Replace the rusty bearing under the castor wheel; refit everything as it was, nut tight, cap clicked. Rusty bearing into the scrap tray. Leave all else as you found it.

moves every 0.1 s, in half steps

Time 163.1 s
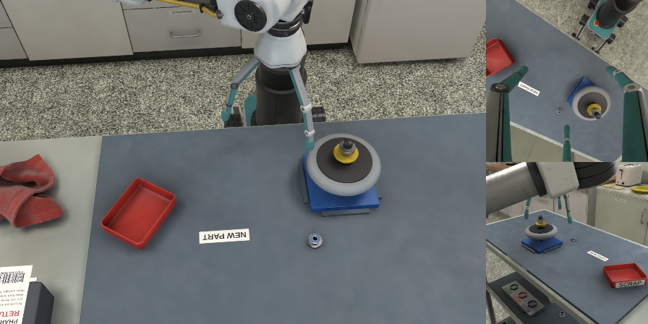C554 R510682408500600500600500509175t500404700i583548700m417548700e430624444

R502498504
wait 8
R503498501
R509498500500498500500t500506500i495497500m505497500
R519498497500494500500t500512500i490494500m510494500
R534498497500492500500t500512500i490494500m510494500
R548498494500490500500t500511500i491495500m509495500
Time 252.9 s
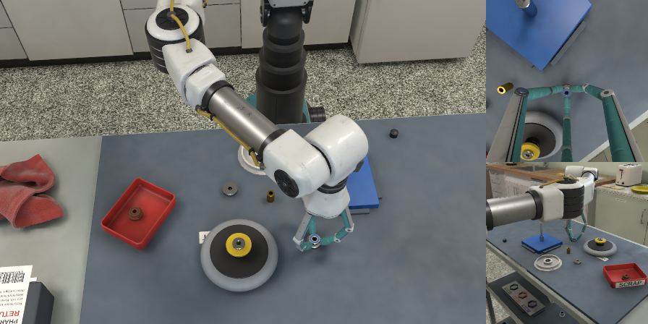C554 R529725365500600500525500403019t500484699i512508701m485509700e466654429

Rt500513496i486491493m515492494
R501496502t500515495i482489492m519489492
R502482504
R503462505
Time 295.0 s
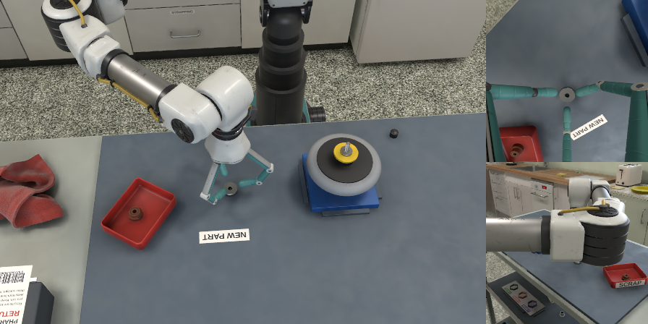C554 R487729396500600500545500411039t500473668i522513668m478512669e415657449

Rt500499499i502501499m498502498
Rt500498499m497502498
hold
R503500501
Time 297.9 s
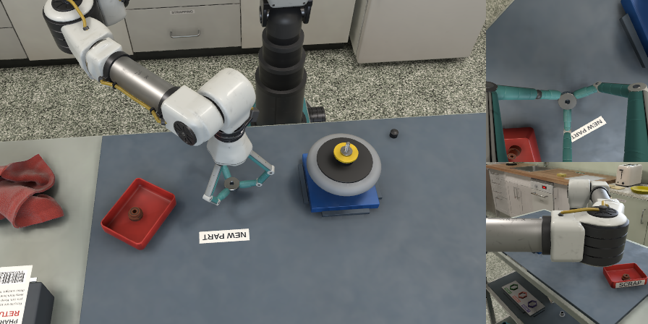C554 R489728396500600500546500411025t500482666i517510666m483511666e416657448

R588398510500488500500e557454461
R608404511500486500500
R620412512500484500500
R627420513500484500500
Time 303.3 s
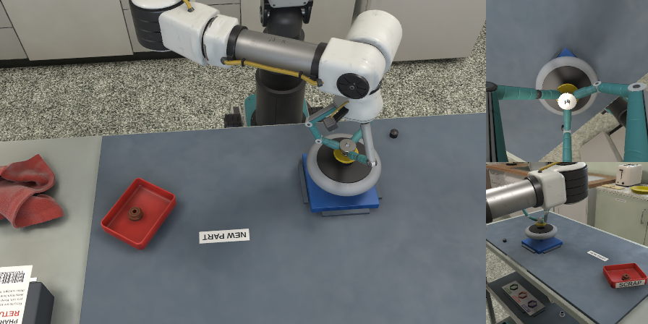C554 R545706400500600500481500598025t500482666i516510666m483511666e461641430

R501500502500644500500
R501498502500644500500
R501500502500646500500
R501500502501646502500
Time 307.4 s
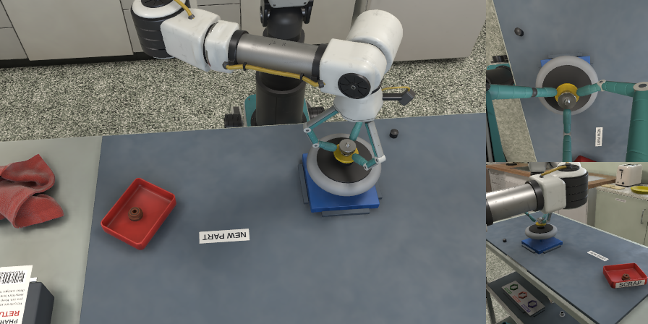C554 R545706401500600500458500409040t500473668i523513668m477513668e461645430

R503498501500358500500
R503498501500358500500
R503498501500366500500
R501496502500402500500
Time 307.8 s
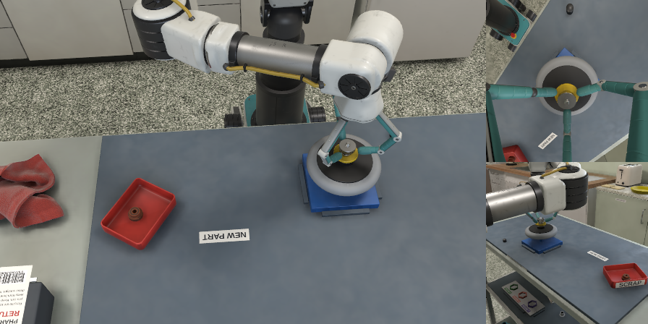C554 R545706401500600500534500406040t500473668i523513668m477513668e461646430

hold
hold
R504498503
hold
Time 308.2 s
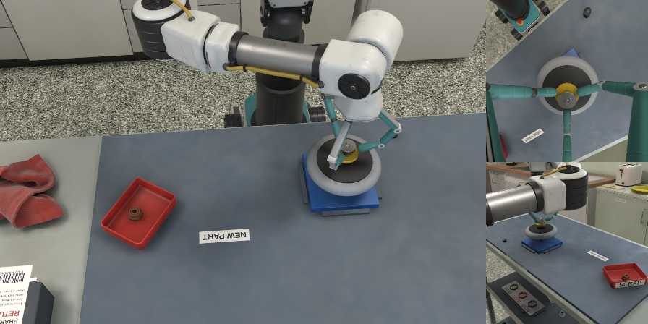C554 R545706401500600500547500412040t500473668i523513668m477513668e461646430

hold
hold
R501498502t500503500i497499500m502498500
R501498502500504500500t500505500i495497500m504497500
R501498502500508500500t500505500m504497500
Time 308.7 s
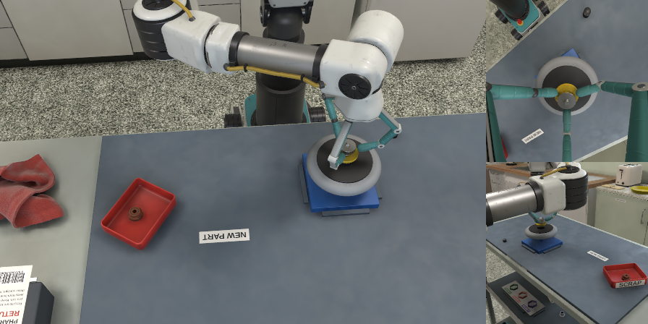C554 R545706401500600500547500412037t500475668i521512668m478512667e462646430

R501498502500516500500t500505500i495497500m504498500
R501498502498534501500t500505500i495497500m504498500e498494501
R502498504498556501500t500500499i500500499m501500500
R501498502498588501500t500504497i495498497m504497498
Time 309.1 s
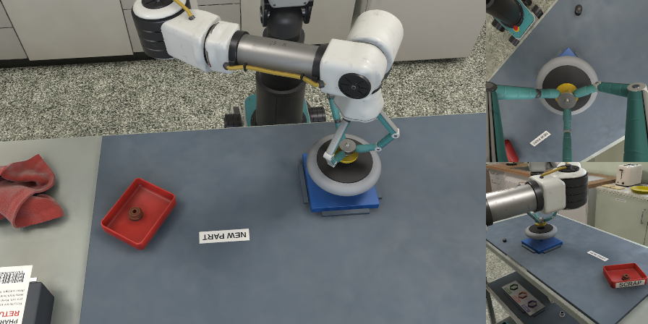C554 R545706401500600500532500405028t500479668i518510669m482511668e461645430

R501500502500614500500t500508495i491495494m508494495
R501498502500630500500t500509495i489495494m510493494
R501498502500636500500t500507497i492496496m507495496
R502498504500640500500t500506497
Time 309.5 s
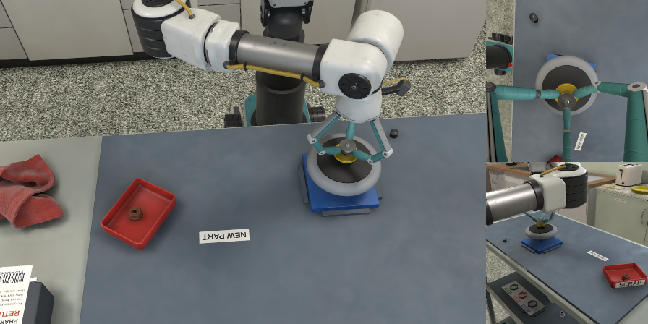C554 R545706400500600500466500406026t500480667i517509667m483510667e461644430

R502498504500640500500
R502498504500640500500
R502496504500640500500t500507497i490496496m508494496
R502496504500640500500t500506497i492497496m506495496e498492501
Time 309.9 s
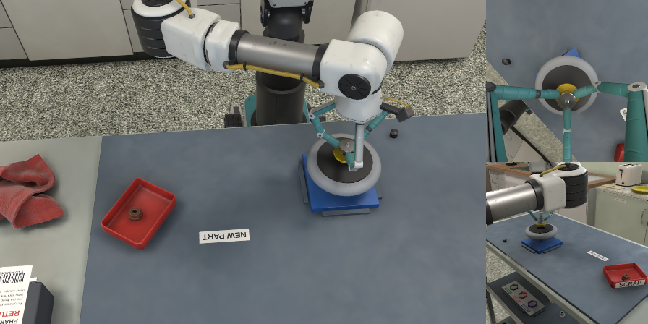C554 R545706401500600500414500449026t500480666i517509667m483510667e461644430

R504496503500640500500
R504498503498640501500t500506498
R504498503498640501500
R502498504498640501500i491496496m508494495
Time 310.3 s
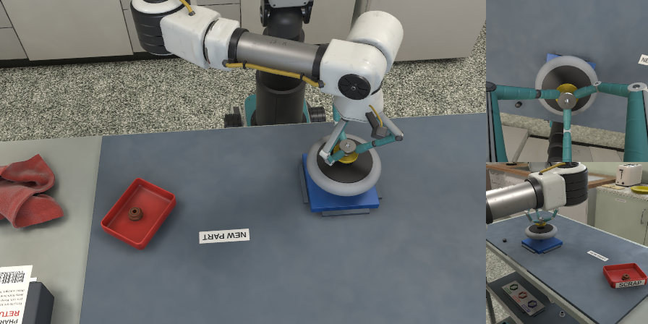C554 R545706401500600500403500525026t500481667i517510667m483510667e461643430

R501498502500640500500i492496497m507494496
R501498502500640500500t500506497i491496496
R503498501500640500500t500507496i490495495m509493495
R504498503500642500500t500505497i492496496m507494496
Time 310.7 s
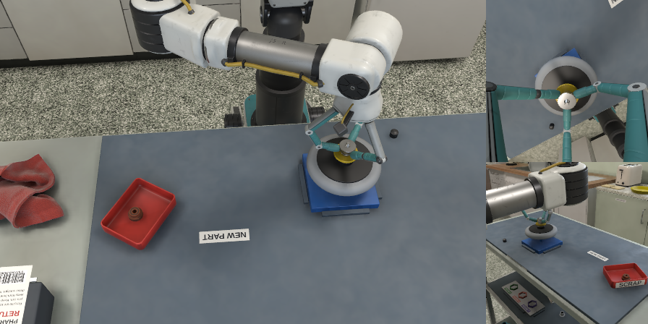C554 R545706400500600500458500591026t500481667i516510667m483510667e461642430

R504498503500642500500
R504496503500640500500t500506498i491496496m508494496e496490502
R503498501500640500500t500507497i490495495m509494495
R503498501501640502500t500508496i489495494m510493494
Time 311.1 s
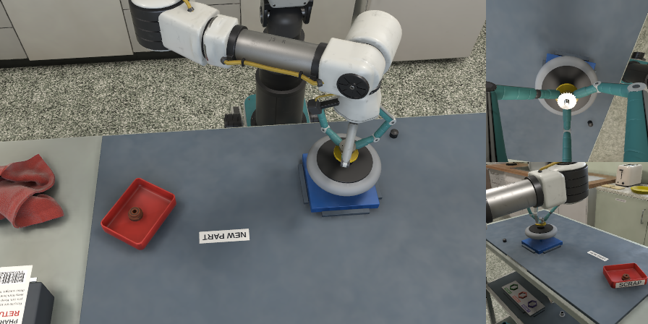C554 R545706401501600500535500594026t500481667i517510667m483510667e461641430

R503498501501640502500t500507497i490495496m509494495
R503498501501640502500t500508496i489495494m510493494
R503498501500640500500i488494494m510492494
R501498502500640500500
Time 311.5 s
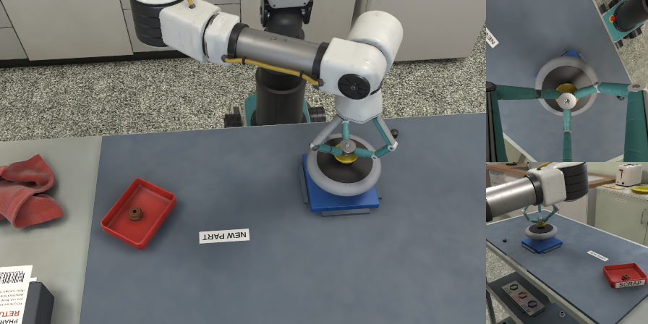C554 R545706401500600500591500541025t500481667i517509667m484510666e461639430

R501496502500634500500
R501496502500598500500m510493494
Rt500507497i490496495m508494495
Rt500505498i492497497m506495496
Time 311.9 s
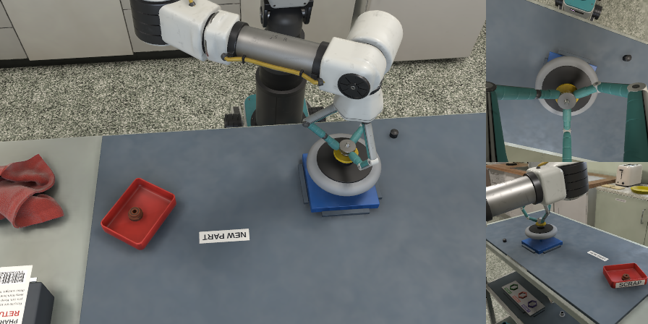C554 R545706401500600500598500482025t500481667i516509667m483510666e461638431

hold
hold
Ri492496496
R503498501500498500500t500503499i496498498m504497498
R503498501500494500500t500500499i499500500m501500500
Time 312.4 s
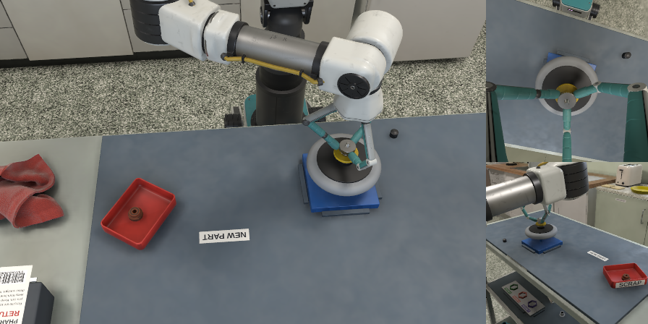C554 R545706401500600500598500480026t500480667i517510667m483510667e461638431

R501498502500482500500t500499500i501500500m499500500
R501498502500466500500t500498500i501501500m498501500
R501498502500438500500t500498500i502501500m498501500
R501498502500406500500t500497500i502501500m498502500
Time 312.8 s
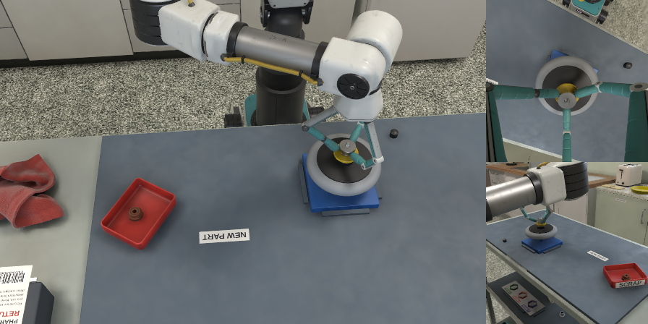C554 R545706400500600500600500502032t500477667i519511668m481511667e461639430

R502498504500380500500t500496500i505503500m496502500
R502498504500366500500m497502500
R502498504498360501500i503501499
R504498503498360501500e500504500
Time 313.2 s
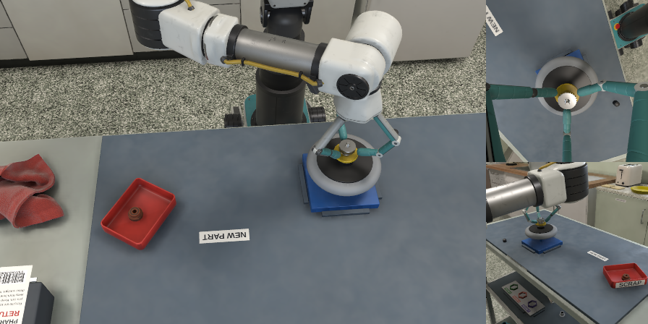C554 R545706400500600500572500569040t500474667i523513667m478513667e461640430

R504498503498360501500
R504498503500360500500
R501498502500360500500
R501498502500358500500
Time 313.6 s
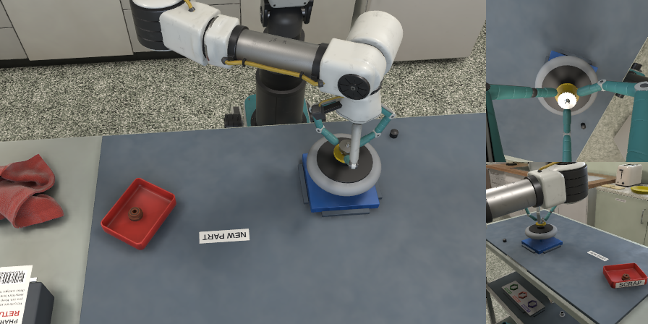C554 R545706401500600500501500600040t500474667i523513667m478513667e461641430

R501498502500358500500
R502498504498358501500
R502498504498360501500
R501498502500360500500
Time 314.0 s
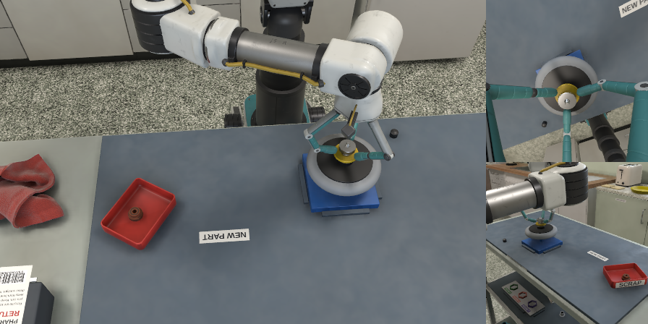C554 R545706401500600500429500571040t500474667i523513667m478513667e461642430

R501498502500360500500
R503498501500360500500
R504498503500360500500
R502498504500360500500
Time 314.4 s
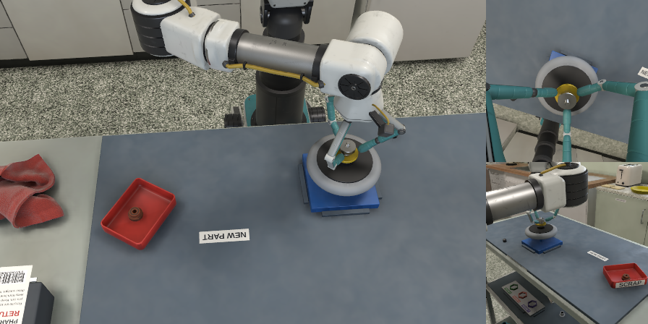C554 R545706401500600500400500500040t500474667i523513667m478513667e461644430

R501498502500360500500
R501498502500358500500
R501498502500358500500
R502498504500358500500
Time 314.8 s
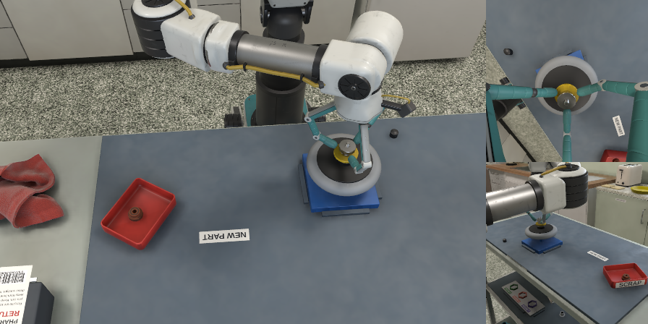C554 R545706400500600500430500428040t500474667i523513667m478513667e461645430

R502498504500360500500
R502498504500360500500e500498500
R501498502500360500500
R503498501500360500500
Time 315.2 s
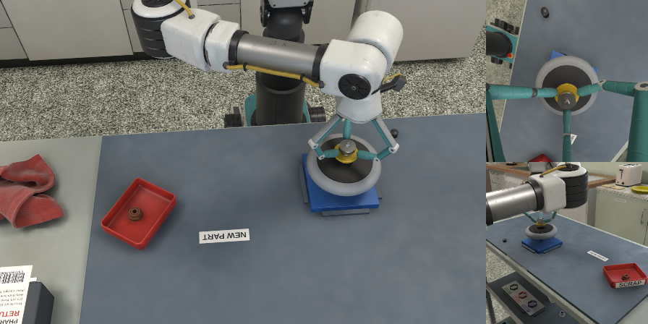C554 R545706401500600500492500400040t500474667i523513667m478513667e461645430

R501498502500384500500
R501498502500426500500
hold
R502498504500488500500
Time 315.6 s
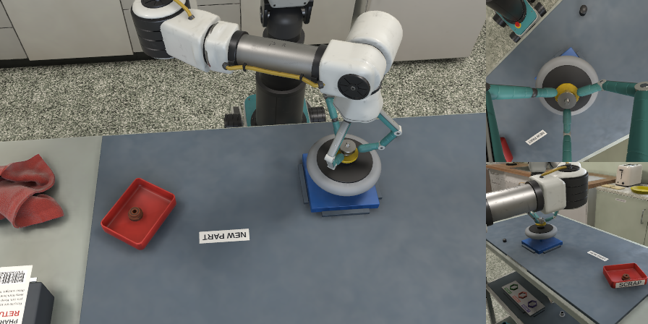C554 R544706400500600500543500410040t500474667i523513667m478513667e461645430

hold
R504498503
hold
Rt500502500i498499500m502499500
R501498502500502500500t500505500i496498500m504498500
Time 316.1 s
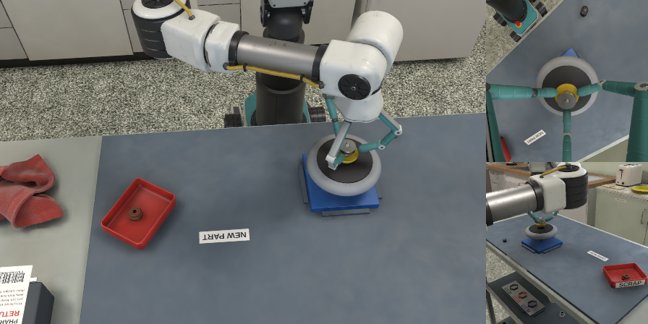C554 R545706401500600500544500410038t500475667i523513667m478513667e461645430

R501498502500506500500
R501498502500510500500t500505500i496498500m504498500
R502498504500518500500t500505500i496498500m504497500
R502498504498534501500t500499500m504497500
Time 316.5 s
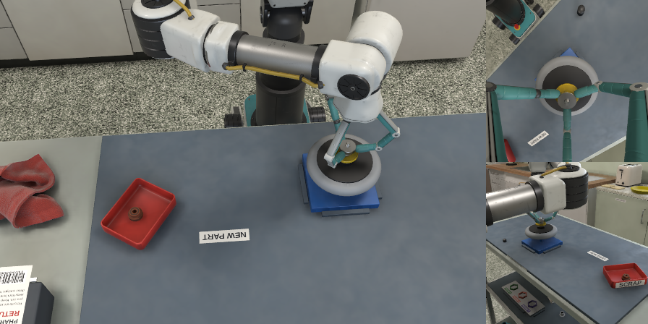C554 R545706401500600500538500407028t500480668i518510667m483510668e461645430

R503498501498556501500t500501499i499500500m500499499
R503498501500586500500t500504497i496498498m504497497
R504498503500612500500t500509496i492496496m508495495
R502498504500628500500
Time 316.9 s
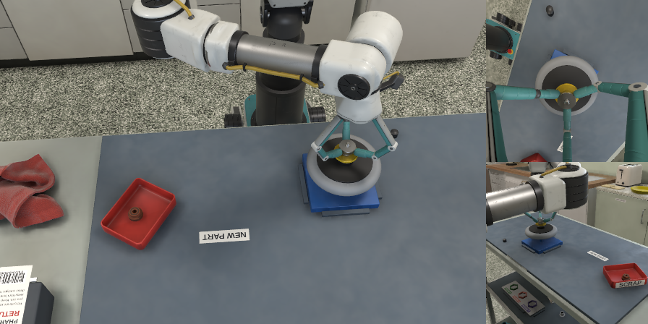C554 R545706401500600500490500400026t500480667i517510667m484510667e461645430

R502498504500636500500t500507497m507495497
R503496501500638500500
R503496501500640500500m507494496
R503496501500640500500t500508497i492495496m508494496
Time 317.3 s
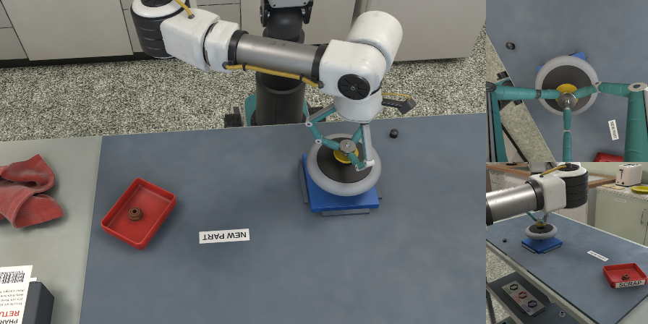C554 R545706401500600500430500429026t500481667i517510667m483510667e461644430

R503498501500640500500t500508496m509494495
R501498502500638500500t500509496i491495495m510493495
R501498502500638500500t500509495i490494494m510493494e498490501
R501496502500640500500
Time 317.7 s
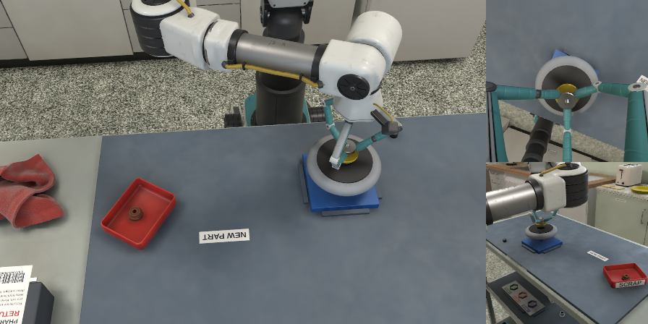C554 R545707401500600500400500508026t500481667i517510666m484510667e461644430

R503496501500640500500
R503496501500640500500i491494495
R504496503500638500500
R502496504500638500500
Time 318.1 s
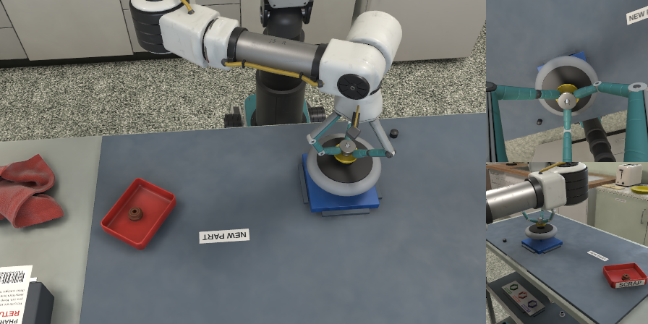C554 R545707400501600500429501570025t500481666i517510666m484510667e461642430

R502496504501640502500
R501496502501640502500
R503496501500640500500
R504496503500638500500
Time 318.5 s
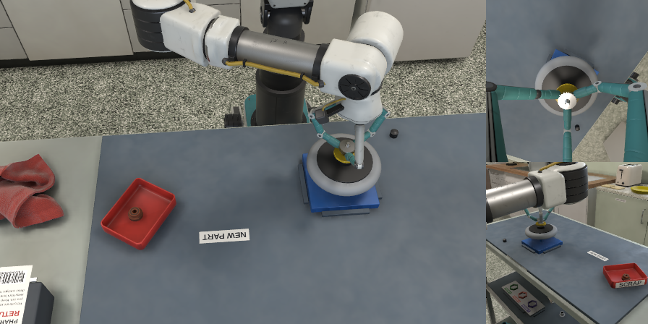C554 R545707400500600500509500600025t500481666i517509666m484510667e461641430

R502496504500638500500
R504496503500640500500
R504496503500640500500
R504496503500640500500
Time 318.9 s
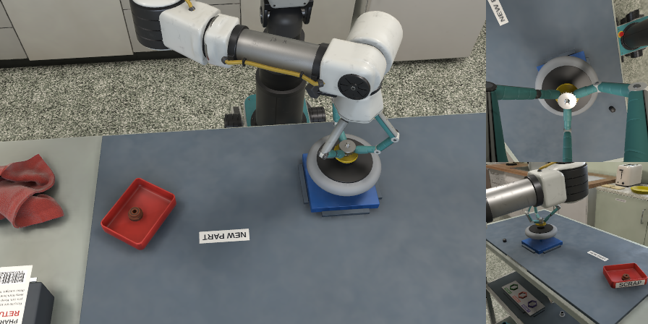C554 R545707400500600500570500572025t500481666i517509666m484510666e461640430

R502496504500638500500
R502496504500638500500t500509496i489495495m509492495e503488501
R502496504500632500500
R504496503500596500500
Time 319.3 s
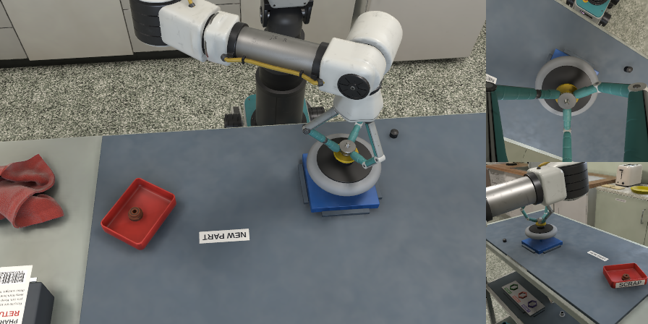C554 R545707401500600500600500494025t500481667i517509666m483510667e461639430

R503496501500554500500
R503496501
hold
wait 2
R503496501500496500500t500505498i495497497m505496497
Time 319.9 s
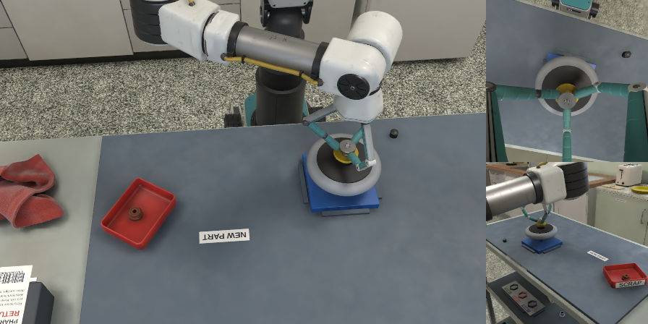C554 R545707400500600500598500479025t500481667i517510666m484509667e461638431

R503496501500490500500t500501500i499500500m501500500
R503496501500474500500t500499500i501500500m499500500
R502498504500454500500t500499500i501501500m499501500
R502498504501420502500t500498499i502501499m498501499
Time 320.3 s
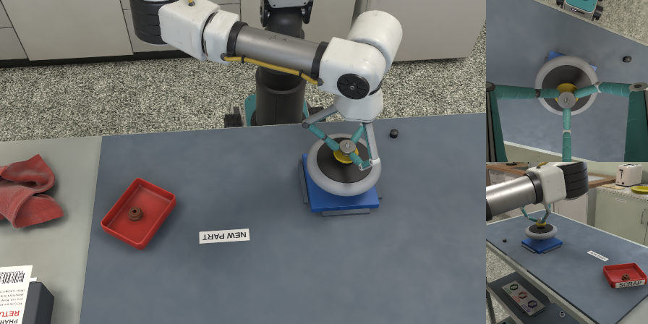C554 R545706400501600500599499487029t500479668i518510667m482510667e461638431

R502498504501392502500t500498499m498502499
R501498502501372502500t500495499i504502500m495503500
R501498502500364500500
R501498502500362500500t500498501i503502501
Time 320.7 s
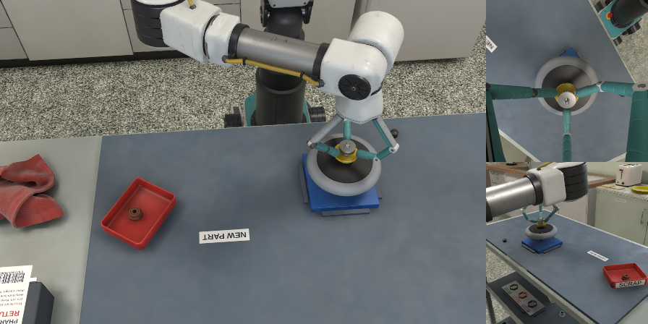C554 R545706400500600500585500553038t500474667i522512667m478513667e461640430

R501498502498362501500t500500501
R502498504498362501500
R502498504500360500500
R502498504500360500500
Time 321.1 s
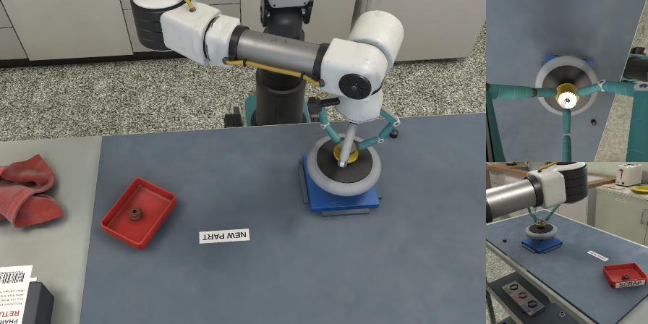C554 R545706400500600500533500595040t500474668i523513667m477513667e461641430

R501498502500360500500
R501500502500362500500
R502498504500362500500
R502498504500362500500
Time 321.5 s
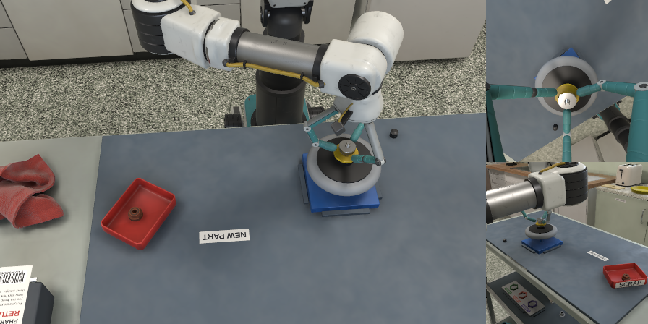C554 R545707401500600500448500585040t500474668i523513667m477513667e461643430

R504498503500362500500
R503498501500360500500e500502500
R503498501500360500500
R501498502500360500500
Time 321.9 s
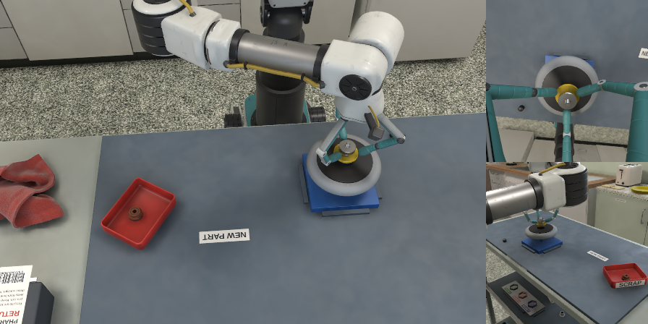C554 R545707400500600500403500523040t500474668i523513667m477513667e462643430

R502498504499362498500
R501498502500362500500
R501498502500362500500
R501498502500360500500
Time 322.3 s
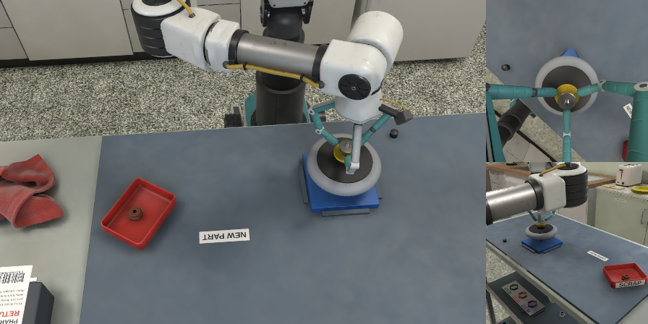C554 R545706400500600500415500448040t500474668i523513667m477513667e461644430

R502498504500360500500
R502498504500360500500
R502498504500362500500
R504498503500362500500
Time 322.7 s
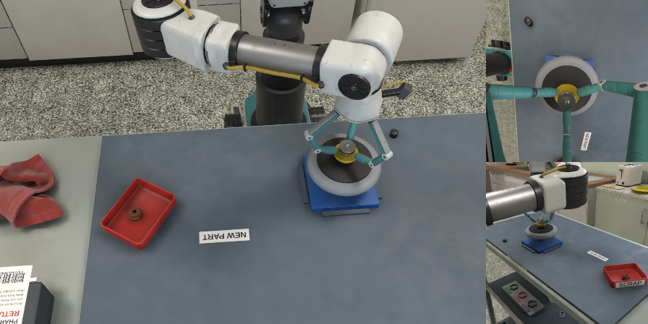C554 R545706401500600500467500405040t500474668i523513667m477513667e461645430

R503498501500368500500
R501498502500404500500
hold
hold
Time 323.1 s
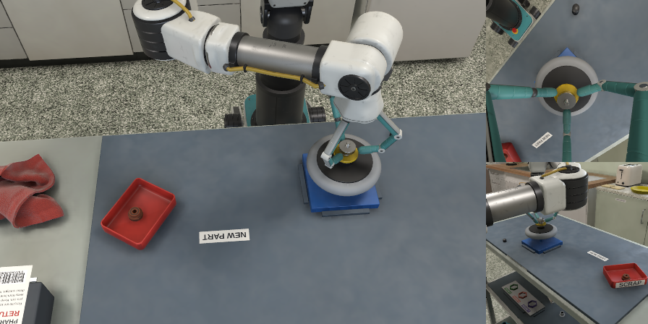C554 R545707401500600500535500406040t500474668i523513667m477513667e461646430

hold
hold
hold
Rt500505500i496498500m504498500
R503496501500504500500
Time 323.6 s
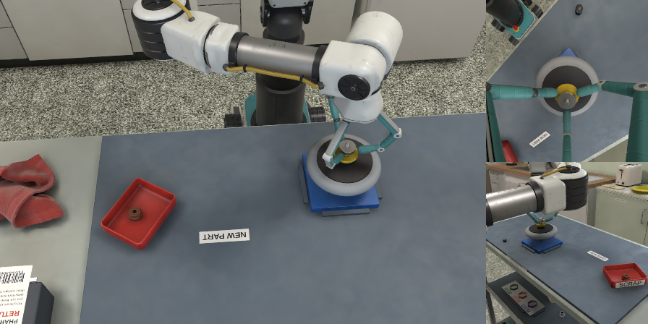C554 R545707401500600500537500407036t500476668i521512667m479512667e461646430

R503496501500510500500t500505500i496497500
R504496503500518500500t500505500i496497500m504498500
R502498504498534501500t500501500i496497500m504498501
R502498504498554501500t500500499i496498500
